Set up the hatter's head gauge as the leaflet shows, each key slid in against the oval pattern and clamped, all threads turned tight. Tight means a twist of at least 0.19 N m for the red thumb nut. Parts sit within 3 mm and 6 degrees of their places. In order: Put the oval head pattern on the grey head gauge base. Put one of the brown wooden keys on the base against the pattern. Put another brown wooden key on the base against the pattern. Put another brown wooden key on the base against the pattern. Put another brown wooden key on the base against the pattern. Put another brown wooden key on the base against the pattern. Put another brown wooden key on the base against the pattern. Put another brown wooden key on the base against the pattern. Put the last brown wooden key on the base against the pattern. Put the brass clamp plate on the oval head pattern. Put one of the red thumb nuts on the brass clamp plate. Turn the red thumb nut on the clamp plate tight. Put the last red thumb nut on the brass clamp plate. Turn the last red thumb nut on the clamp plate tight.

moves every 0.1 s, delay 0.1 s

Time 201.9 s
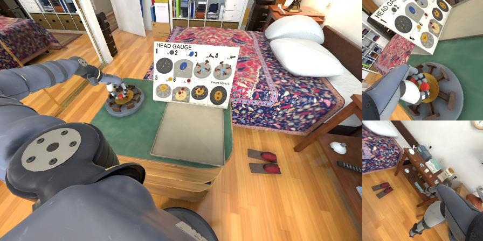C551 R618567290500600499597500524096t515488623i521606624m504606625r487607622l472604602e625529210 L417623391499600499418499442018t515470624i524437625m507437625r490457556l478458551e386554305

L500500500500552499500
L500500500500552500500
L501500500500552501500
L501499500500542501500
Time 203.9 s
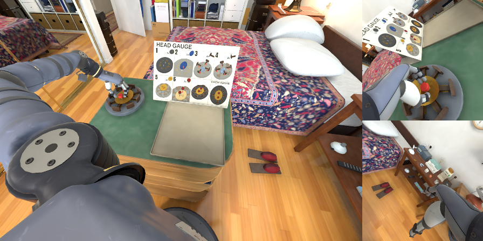C551 R618566290500600499597500524096t515488623i521606624m504606625r487607622l472604602e625529210 L418622392499600499406499465031t515476624i524431625m507430625r490460561l478460556e389554311

L499500500501461500500t500499501r500500502
L500499500501467500500r500500502
L500500499501469500500l500500501
L500500499501471500500
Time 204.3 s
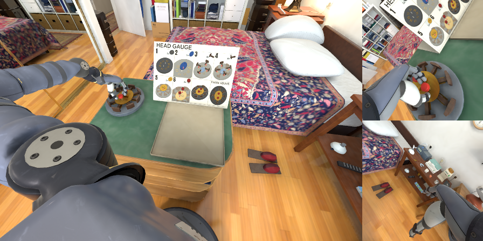C551 R618567290500600499597500524096t515488623i521606624m504606625r487607622l472604602e625529210 L417623392499600499444499417031t515476625i524431625m507430625r490459565l478460558e384550301

L501500500500472500500e501489500
L501500500500472500500l501500501e500500500
L500500500500471500500r500501501e498511498
L499500500500466500500l501501501e498521500
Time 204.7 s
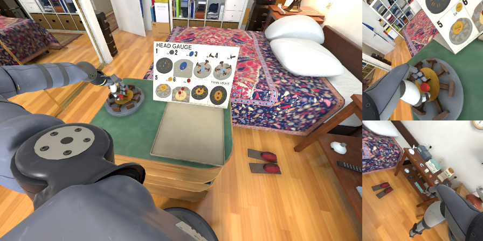C551 R618567290500600499597500524096t515488623i521606624m504606625r487607622l472604602e625529210 L418623391500600499483499401030t515476625i524431625m507430625r490459565l478460559e383545299

L500499501501460500500
L500499501501454500500e509511521
L500500501500450501500
L500500501499448501500
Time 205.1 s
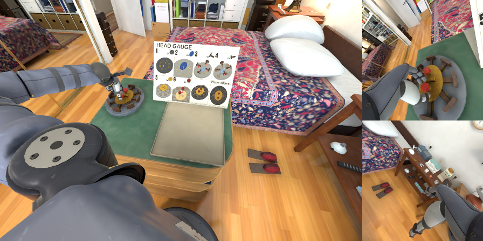C551 R618566290500600499597500524096t515488623i521606624m504606625r487607622l472604602e625529210 L418623391501600500541500409030t515476625i524431625m507430625r490460566l479461560e385552303

L500500500499447500500
L500501500499447500500
L501501499499447501500
L501500499499447501500
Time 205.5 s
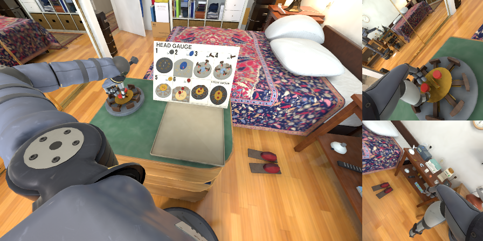C551 R618566290500600499597500524096t515488623i521606624m504606625r487607622l472604602e625529210 L417622392501600501593499464030t515476625i524431625m507430625r490460566l479461560e394554319

L501500499498447500500e532503531
L501501499498447500500
L501501500499447500500
L500500500500459500500e521501516
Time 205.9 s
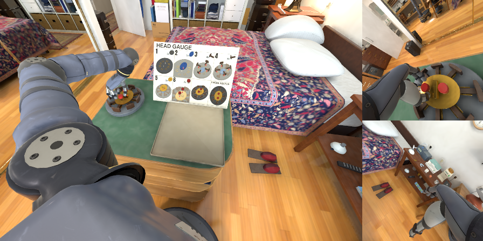C551 R618567290500600499597500524096t515488623i521606624m504606625r487607622l472604602e625529210 L417623392500600500591500542030t515476625i524431625m507430625r490460566l479461560e407556332

L500499499500481500500
hold
L500500499
L500500500500500500500
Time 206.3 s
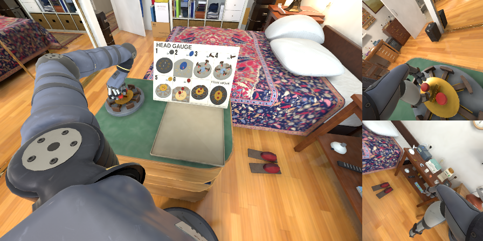C551 R618567290500600499597500524096t515488623i521606624m504606625r487607622l472604602e625529210 L418622391500600500569500572030t515476625i524431625m507430625r490460566l479461560e413556336

hold
hold
L500500500500501500500t500493500i500504501m500505500
L500501500
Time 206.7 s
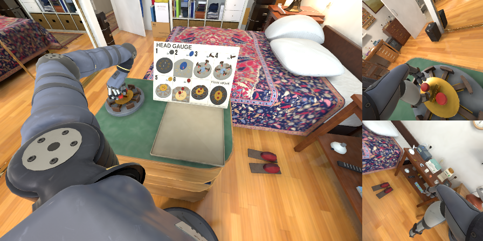C551 R618567290500600499597500524096t515488623i521606624m504606625r487607622l472604602e625529210 L418623391500600500569500573030t515476625i524431625m507430625r490460566l479461560e413556336

L500502500500502500500t500493499i500505500m500505500
L500502500500503500500t500499500i500507500m500505500
L499501499500504500500i500507500m500501500
L499501499500505500500t500495499i500502499m500502499
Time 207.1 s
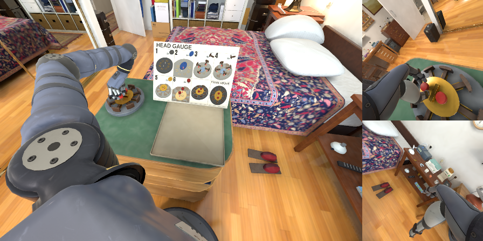C551 R618567290500600499597500524096t515488623i521606624m504606625r487607622l472604602e625529210 L418623392500600500571500570020t516471625i524435626m507435626r490460566l479461560e413556336

L500501500500509500500t500488496i499502498m499503498r500499498l500499498
L501501501500515500500t501482495i499504498m499505498r500500497l500500497
L500501500500530500500t500483495i499506498m499506498r500500497
L499500499500544500500t500485496i499507498r500500497l501500497
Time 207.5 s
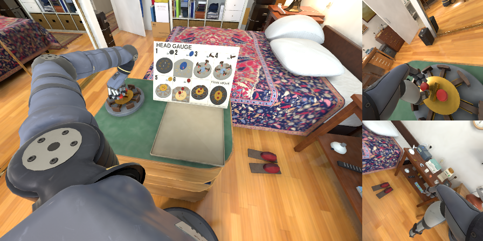C551 R618567290500600499597500524096t515488623i521606624m504606625r487607622l472604602e625529210 L418623392500600500580500559018t516469624i524436625m506436625r490460565l479461558e411556335

L499500499500551500500r500500497
L499501500500552500500t499486496r500500497l501499498
L499501500500552500500r500500497l500500498
L499500500500552500500
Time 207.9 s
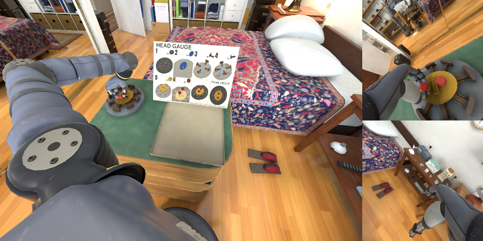C551 R618567290500600499597500524096t515488623i521606624m504606625r487607622l472604602e625529210 L418623392500600500600500492018t516469625i524437625m505437625r490460561l479460555e399555325

L499500500500552500500r500499497l500500498
L499501500500552500500e474497461
Re499497499 L499501500500552499500
L499500500500551499500r499499499l500499499e482497466
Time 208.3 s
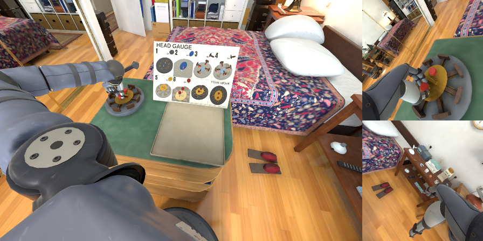C551 R618566290500600499597500524096t515488623i521606624m504606625r487607622l472604602e625529210 L418623392500600499565500424018t516469625i524437625m505437625r491459558l479460553e388552310

L499501500501545499500e489493476
L499501500501539499500e496483488
L499501500500535499500r500499499l500499499e500476496
L500500500500531500500
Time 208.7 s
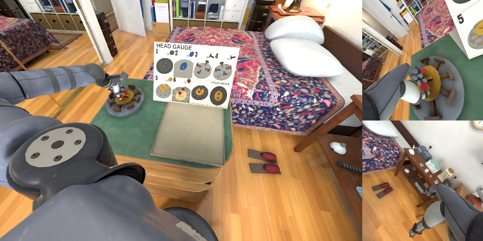C551 R618567290500600500597500524096t515488623i521606624m504606625r487607622l472604602e625528210 L418624391500600499502499400018t516469625i524437625m505436625r490459557l479459552e383549300

L499500501501528500500
L499500501501527499500
L499501501500528499500
L500501501500531500500
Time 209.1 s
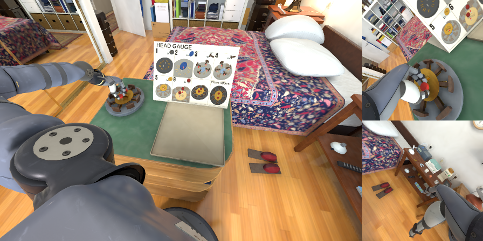C551 R618567290500600500597500524096t515488623i521606624m504606625r487607622l472604602e625528210 L418623391500600500459500409018t516469625i524437625m505436625r490458556l478458551e384546300

L500500501500534500500
L500501501500537500500
L501501501500544500500
L501500501499550500500
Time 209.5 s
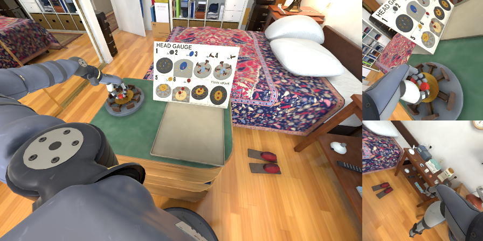C551 R618567290500600500597500524096t515488623i521606624m504606625r487607622l472604602e625528210 L417623391499600500420500439018t516469625i524437625m505436625r490458556l478458551e385553305

L501500501499552500500t498486495m501506497r500499499
L501500501500552500500
L501500501499553500500
L501500500499546500500
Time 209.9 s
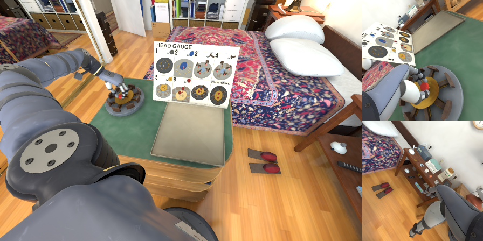C551 R618567290500600499597500524096t515488623i521606624m504606625r487607622l472604602e625528210 L417623391500600501401500511018t515469624i524437625m506436625r490457556l478458551e398555323

L502499500499526500500
hold
hold
hold
